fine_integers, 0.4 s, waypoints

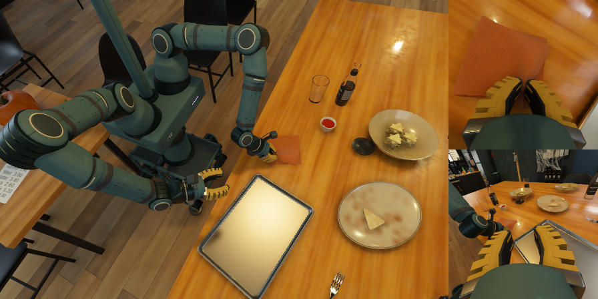R 493 -246 232, 69 68 -25, 70 -72 0, 36. L 576 31 22, 58 29 -76, 44 -90 0, 7. Camera 699 -503 941, -30 44 -85, 90 44 -9
49289,-24585,23219,-20114,-8198,-15642,3579,57550,3147,2211,-27395,-6375,-10005,696

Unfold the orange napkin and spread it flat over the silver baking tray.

49293,-24582,23216,-20116,-8196,-15643,3489,57567,3164,2200,-27404,-6378,-9994,697
